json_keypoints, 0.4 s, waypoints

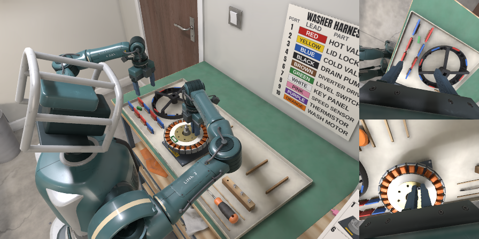R 454 91 98, 0 1 -100, -1 -100 -1, 9. L 404 409 154, -1 -1 -100, 97 25 -1, 80. Base. Camera 18 -561 878, 36 65 -67, 83 -55 -7
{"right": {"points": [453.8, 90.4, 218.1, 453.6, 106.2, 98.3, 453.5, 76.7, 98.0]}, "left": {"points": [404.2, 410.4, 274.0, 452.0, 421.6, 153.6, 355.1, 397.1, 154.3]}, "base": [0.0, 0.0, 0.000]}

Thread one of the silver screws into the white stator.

{"right": {"points": [454.8, 90.5, 218.3, 462.7, 96.0, 98.2, 446.2, 84.7, 98.3]}, "left": {"points": [404.3, 410.2, 273.7, 452.1, 421.5, 153.3, 355.1, 396.9, 154.1]}, "base": [0.1, -0.1, 0.000]}
